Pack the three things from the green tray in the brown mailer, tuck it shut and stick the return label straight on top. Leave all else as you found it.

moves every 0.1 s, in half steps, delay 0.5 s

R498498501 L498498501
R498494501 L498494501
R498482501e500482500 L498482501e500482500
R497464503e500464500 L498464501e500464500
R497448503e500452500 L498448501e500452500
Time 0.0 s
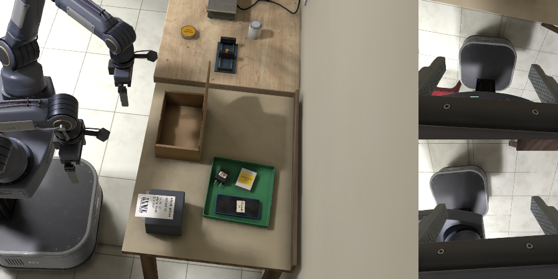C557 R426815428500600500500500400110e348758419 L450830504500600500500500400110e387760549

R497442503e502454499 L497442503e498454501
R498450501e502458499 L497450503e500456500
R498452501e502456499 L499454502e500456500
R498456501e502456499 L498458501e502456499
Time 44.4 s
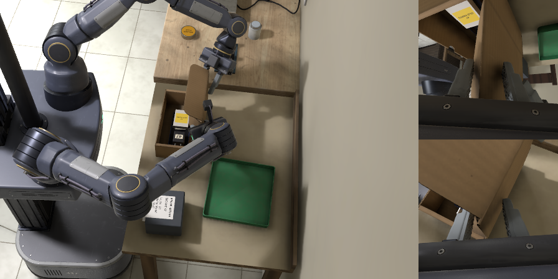C557 R507847484477573565590491542037e464793392 L511847518465573441581491442037e461766557

R472522503496500452500 L472524505496500453500
R484512502497500472500 L485514504499500471500
R494508502496500485500 L494510502500500484500
R496508499496500486500 L494508500498500486500
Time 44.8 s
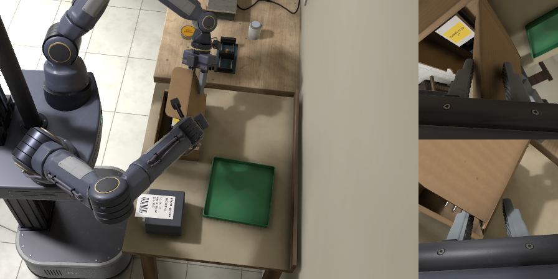C557 R499850484512578561578455543037e453780385 L502850518500578437569454444037e444753566

R486512504497498488500 L492508500498500486500
R483516507497496490500 L492508500498500486500
R488510503499498488500e485434607 L492508500498500486500
R494506502498500486500e485448601 L494506500498500486500
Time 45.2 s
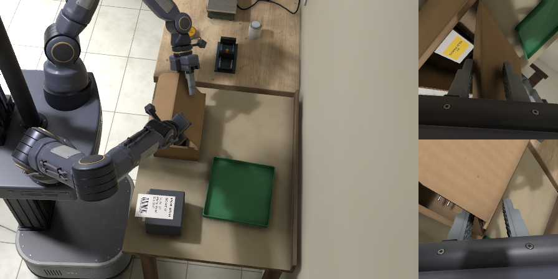C557 R495854485531574560565438544037e447765393 L498853519519574435555437445037e437752573

R498504499498502484500 L492506500498500486500
R494510500498502478500 L491512498497500480500
R492518500496502470500 L489520499497500472500
R492522502494500462500 L487526499497500464500
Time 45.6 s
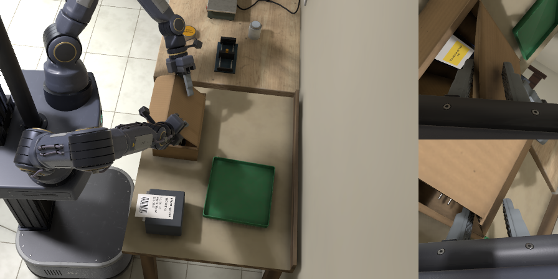C557 R493856485536571560558433545038e444753409 L497856519526571435549432446037e435753577

R494522500495500464500 L488524501497500466500e474604612
R496516499495500474500 L492516500498500476500e475592587
R498504499500500492536 L496508499500500492535e494536531
R500492500503500512500 L499496498503502512500e520448449
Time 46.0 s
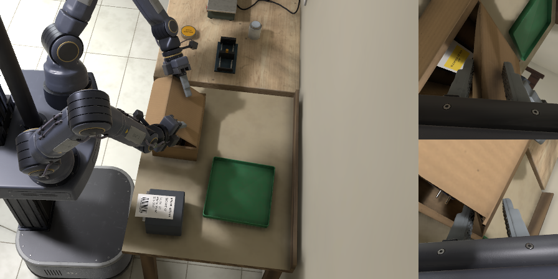C557 R492858485548565559547424545037e444747428 L496858519537565433538424447038e433759586

R502484501505502528500 L506484498505502526500
R502480499503502534500 L508476498504500532500
R503478497503502534500 L509476502505496534500
R505480495503504534500 L508478506505494534500
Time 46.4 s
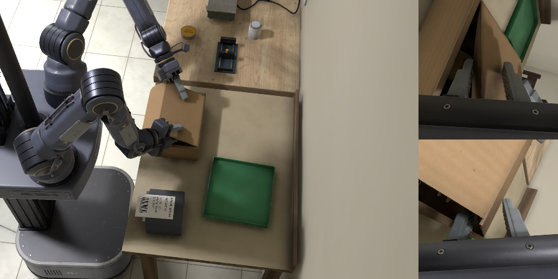C557 R492861485558558557534419548037e448750439 L495861520547557432525418448038e429775602

R508478481501514529500 L510478516504486530500
R507480463499528521500 L510480530504474524500
R502482452500534516500 L510482545505468517500
R501484450499528513500 L509484551505470511500
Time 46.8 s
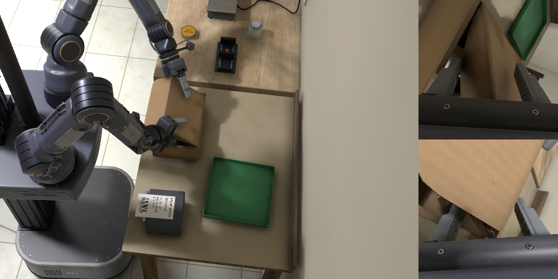C557 R492858486545568558551427545073e443747427 L496858520535567434541426446073e434757582

R505486449497522513500 L515484548505478511500
R507488457499514513500 L518484539503486512500
R510488466501508510500 L516486529503492510500
R507490480 L508492516502496506500
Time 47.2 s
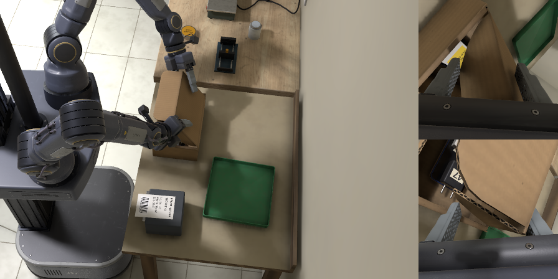C557 R494854479542575551569437535073e438747415 L498854526531574441561436452073e432750573

hold
L498498501
hold
hold
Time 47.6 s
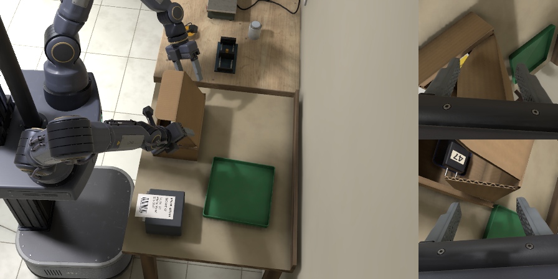C557 R496851470541579546578443527073e434751401 L502851534532578447571443459073e430747571

R498496499 L500496500500502500500
R498482492 L510486499501510502500
R497464488499502502500 L524478496502520501500
R494448493495510505500 L538488480507536504500
